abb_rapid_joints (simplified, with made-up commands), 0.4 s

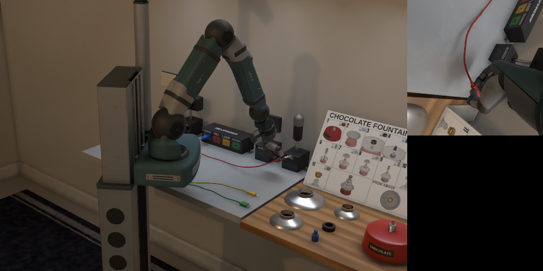R joints -40 29 126 -3 -90, 454 282 73, 68 -22 -70, -28 80 -52, 2, tips 17 34 106, 18 58 108, 7 45 63. Torso joints 602. Base. Camera 355 -1684 946, -10 92 -37, 99 11 1
MoveAbsJ [-39.6,28.9,125.6,-3.5,-89.6], v10, fine, tool0;
g_MoveTo 2.3;
Set_thumb [17.5,34.0,105.9];
Set_index [18.4,57.9,107.5];
Set_middle [6.6,44.7,62.7];
Set_torso [602.0];
Set_base [0.0,0.0,0.0];

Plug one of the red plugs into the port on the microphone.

MoveAbsJ [-40.2,30.1,123.2,2.9,-105.8], v80, fine, tool0;
g_MoveTo 0.0;
Set_thumb [17.7,40.0,102.9];
Set_index [19.4,51.8,104.4];
Set_middle [6.6,44.8,62.6];
Set_base [-0.1,0.0,0.0];
